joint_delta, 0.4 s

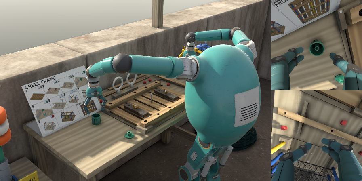R joints 86 61 -74 100 91 -84 19, 475 -202 126, 0 0 -100, 79 62 0, 26, tips 0 -22 145, 12 21 146, -12 21 147. L joints 72 104 -89 90 -73 63 -104, 356 589 88, 0 1 -100, -20 -98 0, 70, tips 0 44 146, 12 -44 147, -12 -43 147. Torso joints 478. Base. Camera -1063 1175 955, 77 -46 -44, -52 -85 0

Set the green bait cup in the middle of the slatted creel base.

R500500500500500500500499t500500500i500500500m500501500 L458460485476502443497485t500492500i500508500m500508500 B500500500
